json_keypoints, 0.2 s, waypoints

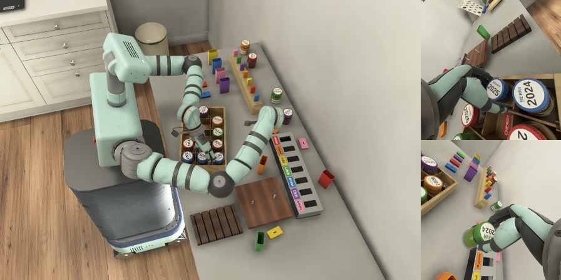R 598 -150 1036, 0 0 -100, 44 90 0, 39, tips 13 8 104, 18 61 105, 4 60 105. L 346 -158 925, -1 0 -100, -50 87 0, 64, tips 13 -2 105, 18 -78 106, 3 -79 105. Base. Camera 169 -902 2158, 15 54 -82, 96 -26 0
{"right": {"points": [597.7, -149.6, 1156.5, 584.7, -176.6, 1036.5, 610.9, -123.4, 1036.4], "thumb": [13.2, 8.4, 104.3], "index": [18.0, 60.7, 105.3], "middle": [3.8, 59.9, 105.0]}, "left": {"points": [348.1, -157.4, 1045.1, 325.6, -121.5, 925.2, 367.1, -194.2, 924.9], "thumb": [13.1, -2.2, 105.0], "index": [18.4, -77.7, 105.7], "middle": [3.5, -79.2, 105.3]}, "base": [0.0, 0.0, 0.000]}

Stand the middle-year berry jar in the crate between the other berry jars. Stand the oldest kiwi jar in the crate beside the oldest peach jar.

{"right": {"points": [597.5, -149.5, 1157.2, 587.7, -170.1, 1037.3, 607.5, -129.9, 1037.1], "thumb": [14.6, 30.6, 100.5], "index": [17.4, 47.3, 102.4], "middle": [3.6, 52.7, 103.2]}, "left": {"points": [347.8, -157.3, 1045.4, 324.4, -119.6, 925.5, 368.0, -196.0, 925.2], "thumb": [12.9, -0.6, 104.9], "index": [17.4, -78.1, 105.7], "middle": [3.4, -84.7, 104.1]}, "base": [0.0, -0.1, 0.000]}
